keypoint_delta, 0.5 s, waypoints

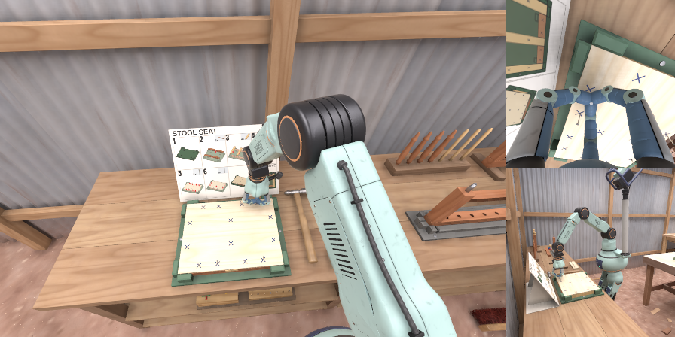R 14 725 478, 0 100 -1, -9 -1 -100, 0, tips 0 -6 131, 6 4 132, -6 3 132. Base. Head -5 48. Camera 1564, 0 74 67, 100 0 0

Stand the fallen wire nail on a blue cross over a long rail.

R501516501501500517498500484t500517483i478487475m523489477
